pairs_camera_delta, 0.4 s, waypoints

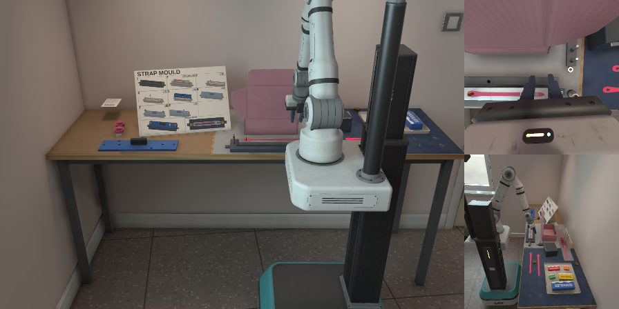R 276 -151 1900, -1 66 75, 100 -4 5, 26. Base. Camera 839, -1 -89 -45

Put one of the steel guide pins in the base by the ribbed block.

position x=+83 y=-4 z=+24 rotation rx=+1.3 ry=+10.4 rz=+4.8 | base forward=+0 left=+0 turn_left=+0.0
